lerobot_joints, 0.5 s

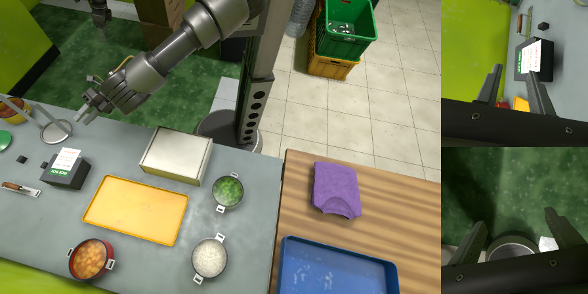R joints 87 24 -107 87 -65 -15 -28, 604 -197 186, 24 0 -97, -1 -100 0, 80. L joints 67 25 -126 87 51 -97 3, 639 291 177, 76 55 -33, -22 -26 -94, 34. Torso joints 883. Base. Camera 213 814 850, -9 -45 -89, -99 14 3
{"right_j1.pos": 86.7, "right_j2.pos": 24.4, "right_j3.pos": -106.5, "right_j4.pos": 87.1, "right_j5.pos": -65.5, "right_j6.pos": -14.7, "right_j7.pos": -27.6, "right_grip.pos": 73, "left_j1.pos": 66.9, "left_j2.pos": 24.6, "left_j3.pos": -126.2, "left_j4.pos": 87.3, "left_j5.pos": 51.1, "left_j6.pos": -97.1, "left_j7.pos": 2.8, "left_grip.pos": 31, "t1.pos": 882.6, "forward.pos": 0.0, "left.pos": 0.0, "turn_left.pos": 0.0}

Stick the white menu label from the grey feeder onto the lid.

{"right_j1.pos": 86.7, "right_j2.pos": 24.4, "right_j3.pos": -106.5, "right_j4.pos": 87.1, "right_j5.pos": -65.4, "right_j6.pos": -14.6, "right_j7.pos": -27.7, "right_grip.pos": 73, "left_j1.pos": 66.1, "left_j2.pos": 22.6, "left_j3.pos": -135.1, "left_j4.pos": 80.2, "left_j5.pos": 53.9, "left_j6.pos": -98.2, "left_j7.pos": 13.1, "left_grip.pos": 31, "t1.pos": 882.7, "forward.pos": 0.1, "left.pos": 0.0, "turn_left.pos": 0.0}
